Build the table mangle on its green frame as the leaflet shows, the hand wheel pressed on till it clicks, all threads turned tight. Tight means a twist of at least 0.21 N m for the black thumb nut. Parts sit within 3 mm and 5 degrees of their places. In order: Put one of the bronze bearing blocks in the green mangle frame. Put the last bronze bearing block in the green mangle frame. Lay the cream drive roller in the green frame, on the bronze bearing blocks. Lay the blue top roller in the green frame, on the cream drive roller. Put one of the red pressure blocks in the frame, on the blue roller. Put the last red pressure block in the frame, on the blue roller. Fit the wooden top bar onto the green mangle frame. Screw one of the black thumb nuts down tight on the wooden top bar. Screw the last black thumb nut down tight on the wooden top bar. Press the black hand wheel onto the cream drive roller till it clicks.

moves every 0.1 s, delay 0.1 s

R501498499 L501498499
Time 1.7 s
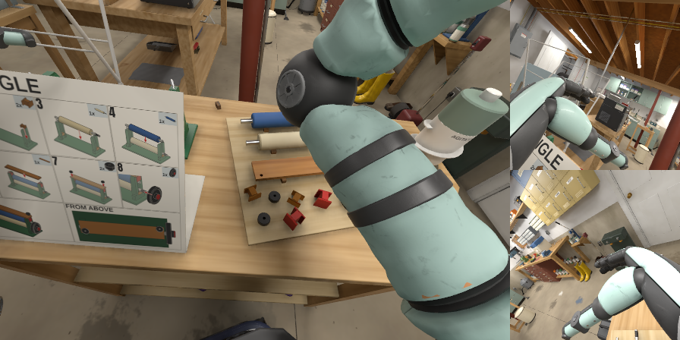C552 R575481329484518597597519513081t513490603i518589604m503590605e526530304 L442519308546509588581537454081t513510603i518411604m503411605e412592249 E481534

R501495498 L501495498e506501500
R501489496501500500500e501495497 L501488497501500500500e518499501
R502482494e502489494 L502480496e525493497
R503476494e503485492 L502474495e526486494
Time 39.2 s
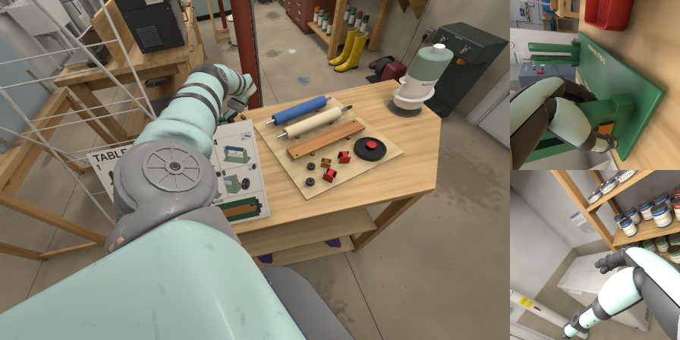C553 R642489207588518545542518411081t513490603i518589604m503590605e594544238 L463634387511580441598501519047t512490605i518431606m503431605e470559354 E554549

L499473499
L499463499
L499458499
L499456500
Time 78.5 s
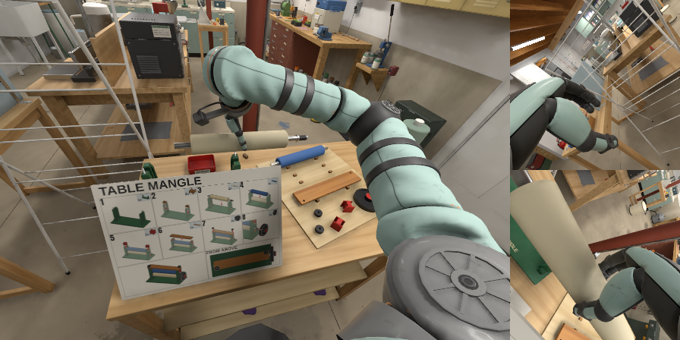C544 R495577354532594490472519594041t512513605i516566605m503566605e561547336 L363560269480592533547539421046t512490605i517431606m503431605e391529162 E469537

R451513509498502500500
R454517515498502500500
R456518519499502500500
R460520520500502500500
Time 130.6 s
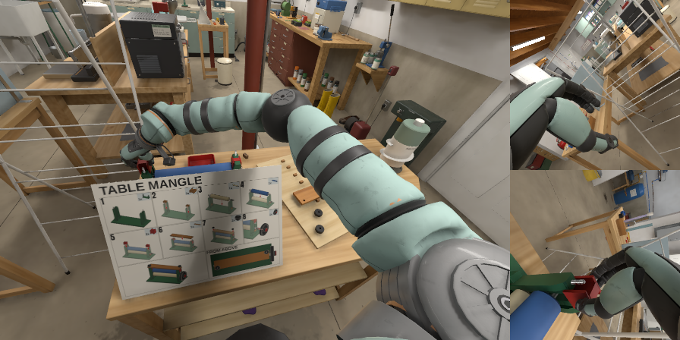C544 R429606359489592538403499474025t513518605i518555606m503556605e522544329 L363560269480592533547539421046t512490605i517431606m503431605e391528162 E469537

R502509499
R501509499
R501508499
R502504499
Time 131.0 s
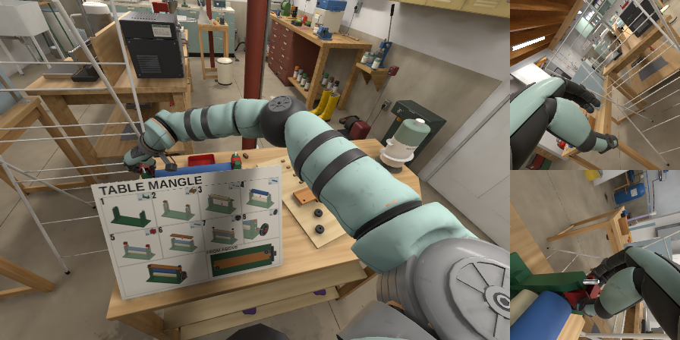C544 R428611359489592538403499474025t512518605i517555606m503556605e521547329 L363560269480592533547539421046t512490605i517431606m503431605e391528162 E469537

hold
hold
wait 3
R502497498t500515497
hold
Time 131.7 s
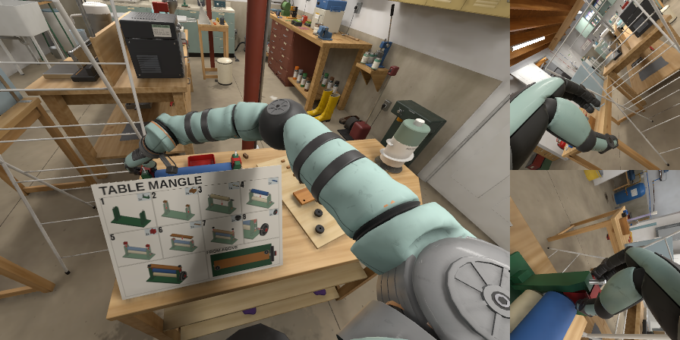C544 R429612359489592538403499474025t512518605i517555606m503556605e522547329 L363560269480592533547539421046t512490605i517431606m503431605e391528162 E469537

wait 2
Rt501508499i500494499m500498500
Rt501500500i500499500m500499500
Rt500499500i500501500m500501500
Rt500499500i500502500m500502500
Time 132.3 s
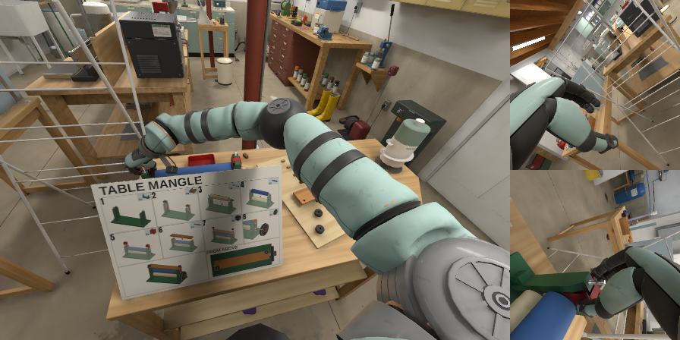C544 R429612359489592538403499474027t512517605i518556606m503557605e522547329 L363560269480592533547539421046t512490605i517431606m503431605e392528162 E469537

Rt500498500i500502500m500503500
Rt500498500i500503500m500503500
Rt500493499i500510499m500508499
Rt501489499i500514499m500513500
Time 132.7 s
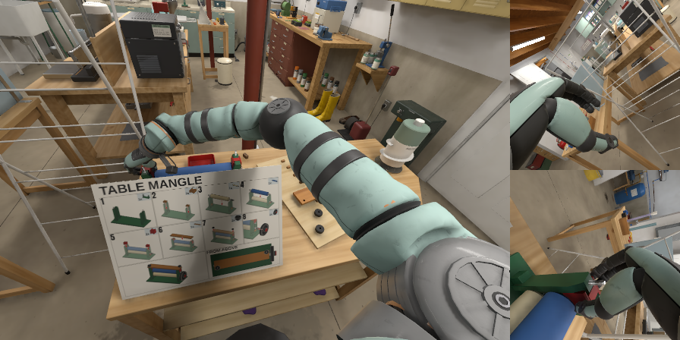C544 R429612359489592538403499474034t511514605i518561606m503561605e522547329 L363560269480592533547539421046t512490605i517431606m503431605e391528162 E469537

Rt501485499i500517499m500517500
Rt501483500i500517500m501518500
Rt501489500i500512500
hold
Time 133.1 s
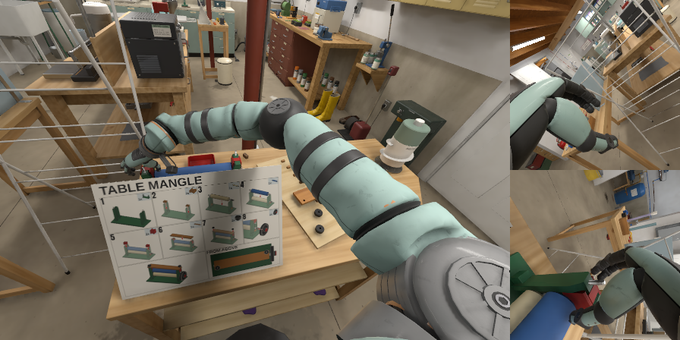C544 R429612359489592538403499474073t512496605i518582606m503581605e522547329 L363560269480592533547539421046t512490605i517431606m503431605e391528162 E469537

Rm500502500
hold
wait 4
R502491498
R503477497500499500500
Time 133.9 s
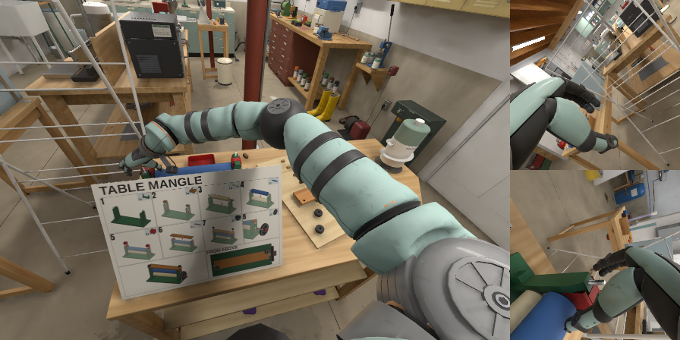C544 R429612358489592538403499474075t513495604i518583605m504583605e522546329 L363560269480592533547539421046t512490605i517431606m503431605e391528162 E469537

R506464496499497499500
R510455497499494498500
R515451500498491497500
R520450502498489496500
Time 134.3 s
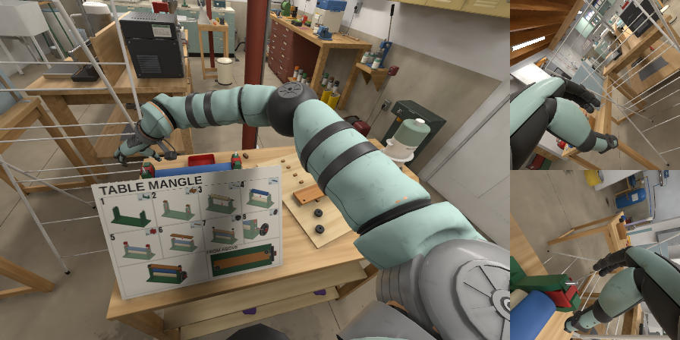C544 R431596358488592536405501468075t513495604i518583605m504583605e527537330 L363560269480592533547539421046t512490605i517431606m503431605e392528162 E469537

R528455504498487495500
R538465506497485494500
R546477507497484493500
R552489508497485493500
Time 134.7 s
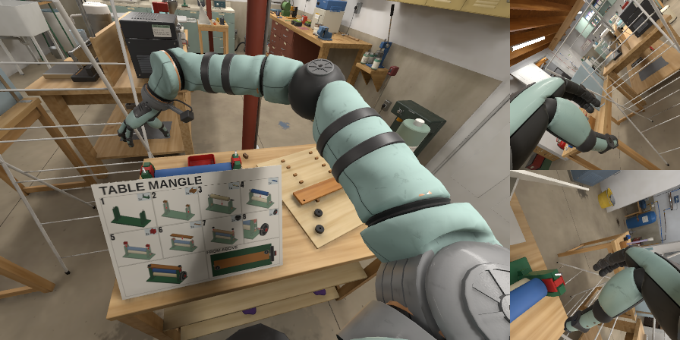C544 R445578360489594531414507449075t513495604i518583605m503583605e537530332 L363560269480592533547539421046t512490605i517431606m503431605e391528162 E469537

R554496508497485494500
R555499508497485494500
R554500508497486493500
R554500508497485493500
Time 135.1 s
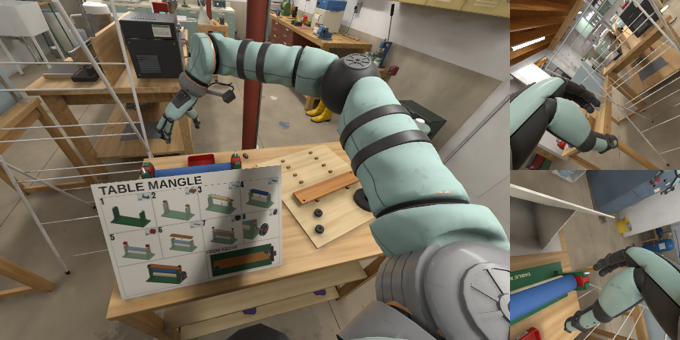C544 R468577363491596525429511431075t513495604i518583605m503583605e550529333 L363560269480592533547539421046t512490605i517431606m503431605e391528162 E469537

R554500508497485493500
R554500508497486493500
R554499508497486493500
R555499508497485493500
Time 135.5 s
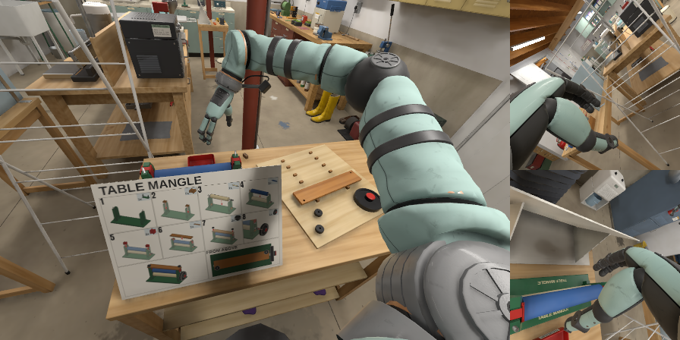C544 R491577366495598520447514416075t513495604i518583605m503583605e560528333 L363560269480592533547539421046t512490605i517431606m503431605e391528162 E469537

R555500508498485493500e511493497
R554500507498485493500
R553502507497485493500
R553506508497486493500
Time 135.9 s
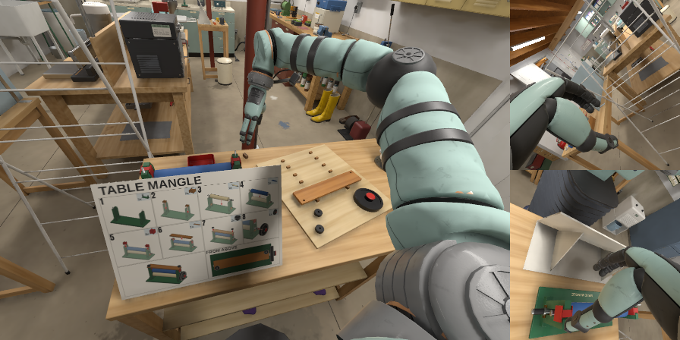C544 R517578370500599515472514405075t513495604i518583605m503583605e566525331 L363560269480592533547539421046t512490605i517431606m503431605e391528162 E469537

R552512508498486493500
R550517507498486494500
R548522506498486494500
R546528506498486493500
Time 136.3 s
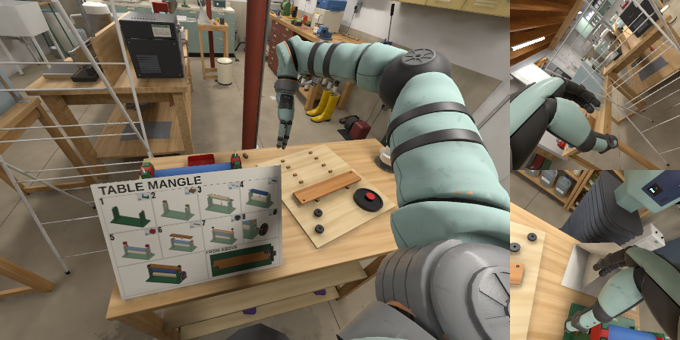C544 R536584373505599512491513401075t513495604i518583605m503583605e571526330 L363560269480592533547539421046t512490605i517431606m503431605e391528162 E469537

R543532506498487493500
R541534505498487494500
R540535505498487495500
R539534505498488495500
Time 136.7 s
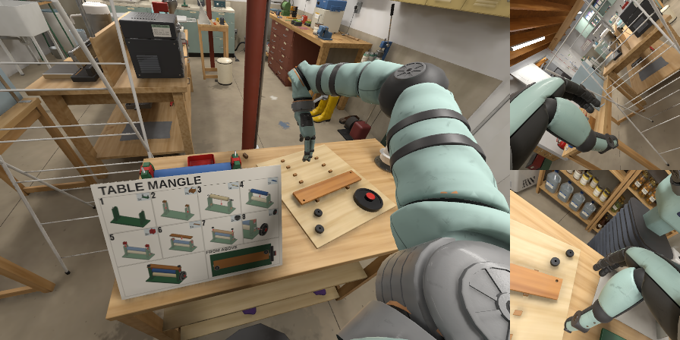C544 R557601376511599510514509401075t513495604i518583605m503583605e572533332 L363560269480592533547539421046t512490605i517431606m503431605e391528162 E469537

R539533504499488494500
R539534504499488494500
R538534505499488495500
R538533505499488495500
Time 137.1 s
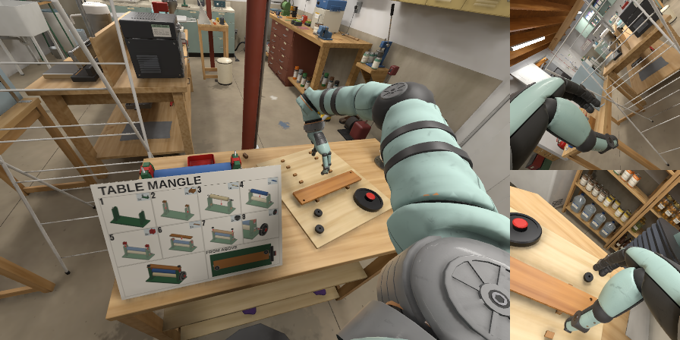C544 R572614378517598510530504405075t513495604i518583605m503583605e573541333 L363560269480592533547539421046t512490605i517431606m503431605e391528162 E469537

R535529504499489495500
R528524503499491496500
R518515502500494498500
R508506500500497499500
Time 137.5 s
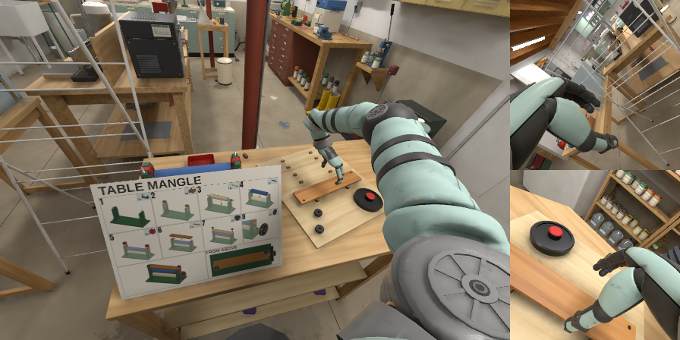C544 R586627380521597510544500410075t513495604i518583605m503583605e573550333 L363560269480592533547539421046t512490605i517431606m503431605e391528162 E469537

hold
hold
hold
R500498499
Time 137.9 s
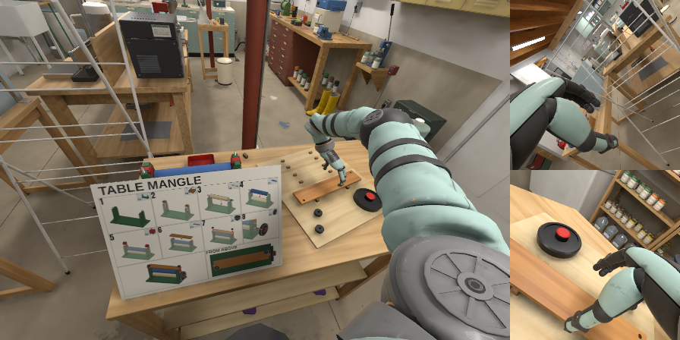C544 R587628381521597511546500411075t513495604i518583605m503583605e573550333 L363560269480592533547539421046t512490605i517431606m503431605e391528162 E469537

hold
R499498499
R498499499
R499499499
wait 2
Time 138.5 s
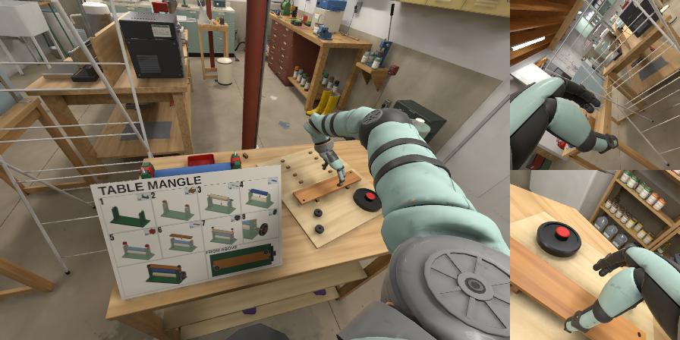C544 R587628381521597511546500411075t513495604i518583605m503583605e573550334 L363560269480592533547539421046t512490605i517431606m503431605e391528162 E469537

R502510498
R504522498
R504523499
R503519499501500500500
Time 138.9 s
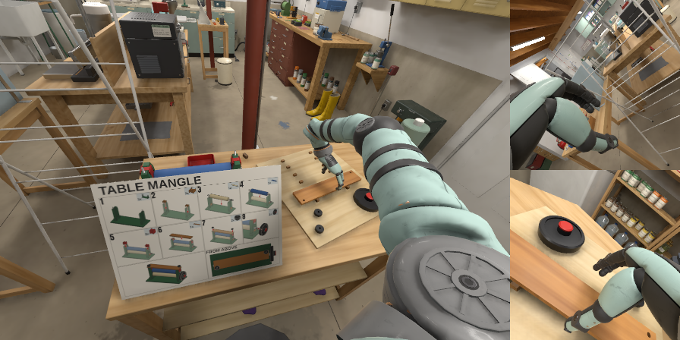C544 R588636380521597510545499411075t513495604i518583605m503583605e571557334 L363560269480592533547539421046t512490605i517431606m503431605e391528162 E469537

R502516499
R501513499
R500507499
hold
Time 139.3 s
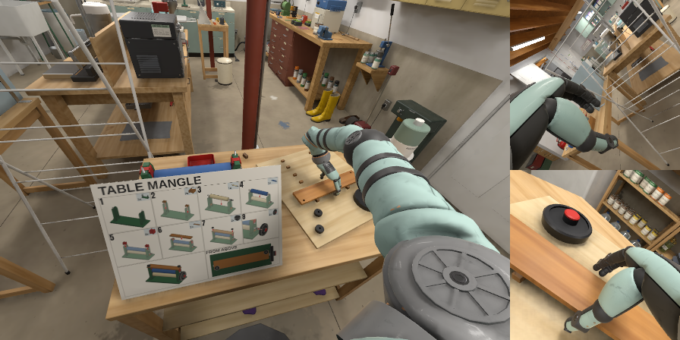C544 R588642381521597511546500411075t513495604i518583605m503583605e569563334 L363560269480592533547539421046t512490605i517431606m503431605e391528162 E469537

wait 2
Rt500506500i500496500m500495500
hold
Rt500506500i500496500m500495500
Rt499505500i500496500m500495500
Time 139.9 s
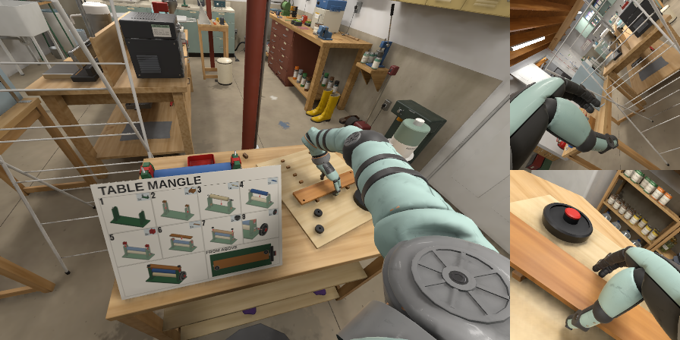C544 R588642381521597511546500411065t513501604i518579606m504579605e569563334 L363560269480592533547539421046t512490605i517431606m503431605e391528162 E469537

Rt499506500i500496500m500495500
Rt500506500i500496500m500495500
Rt500505500i500496500m500495500
Rt501500500i500496500m500499500
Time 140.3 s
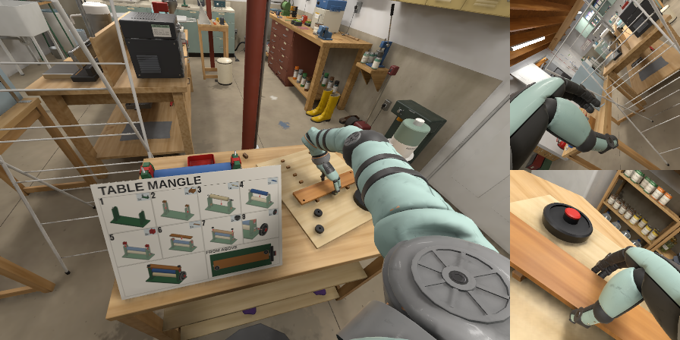C544 R588642381521597511546500411056t513506604i517574605m504574605e569563334 L363560269480592533547539421046t512490605i517431606m503431605e391528162 E469537

Ri500496500
Rt500510500i500495500m500497500
Rt501522498i500489500m500493499
Rt501531495i500484499m500490499
R501491498
